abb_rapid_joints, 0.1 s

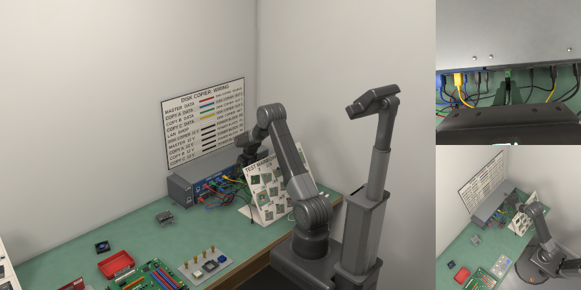R joints 16 54 69 9 38 -22, 687 -223 106, 35 0 -94, 0 -100 0, 10. Torso joints 536. Base. Camera -664 1061 1189, 69 -57 -44, -65 -76 -4
MoveAbsJ [15.8,53.6,69.0,8.7,38.1,-21.8], vmax, fine, tool0;
g_MoveTo 9.8;
Set_torso [535.8];
Set_base [0.0,0.0,0.0];

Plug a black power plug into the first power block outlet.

MoveAbsJ [14.8,51.8,69.2,7.3,42.8,-22.5], vmax, fine, tool0;
g_MoveTo 0.0;
Set_base [0.0,0.1,0.0];
